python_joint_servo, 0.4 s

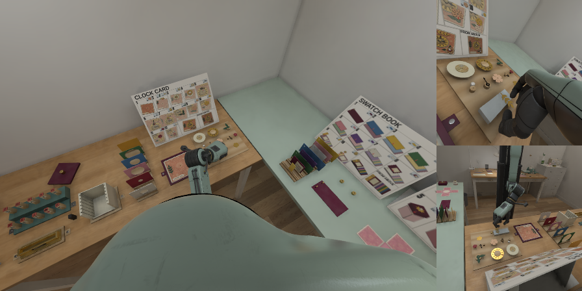R joints 6 -2 114 -31 -81 50, 539 -143 48, 11 -6 -99, 52 -85 11, 20, tips 22 29 128, 23 83 130, 8 53 90, -14 49 80. Torso joints 664. Base. Camera 98 -21 832, 53 -17 -83, -30 -96 0
arm.servo_j([0.101, -0.035, 1.984, -0.547, -1.416, 0.878])
arm.gripper.move(0.020)
arm.move_thumb(0.022, 0.029, 0.128)
arm.move_index(0.023, 0.083, 0.130)
arm.move_middle(0.008, 0.053, 0.090)
arm.move_ring(-0.014, 0.049, 0.080)
torso.move(0.664)
base.move(0.000, 0.000, 0.000)

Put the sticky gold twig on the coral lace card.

arm.servo_j([0.113, 0.092, 1.818, -0.649, -1.626, 1.104])
arm.move_ring(-0.013, 0.048, 0.079)
